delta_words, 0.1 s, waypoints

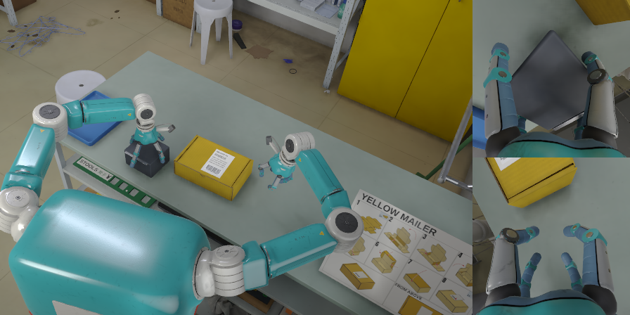R 217 1135 967, -24 95 19, 96 26 -10, 54, tips 0 -33 123, 34 0 123, 0 34 123, -34 0 123. L -214 1215 1122, 0 100 0, 84 0 -54, 126, tips 0 65 125, 81 0 120, 0 -76 121, -85 0 118. Base. Camera 2072, 6 73 68, 100 -9 0

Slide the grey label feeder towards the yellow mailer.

R right 8 up 11 near 7 tipnear 2 cw 5 tipright 1 open 1t500500500i501500500m500500500r500500500 L left 1 away 1 tipaway 0t500505499i511500493m500502502r493500495 B499500501
